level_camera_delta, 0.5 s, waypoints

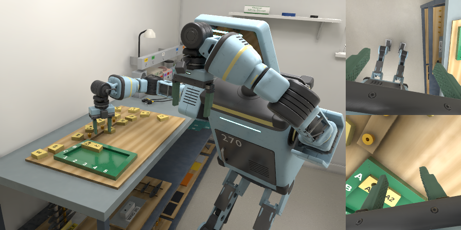R -304 592 1239, 0 100 0, 87 0 50, 56. L 70 288 797, 0 100 0, -74 0 68, 110. Base. Camera 1513, 2 37 93, 100 -6 0

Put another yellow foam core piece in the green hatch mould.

R511504604500589499500 L500500500501500500500 B500500500
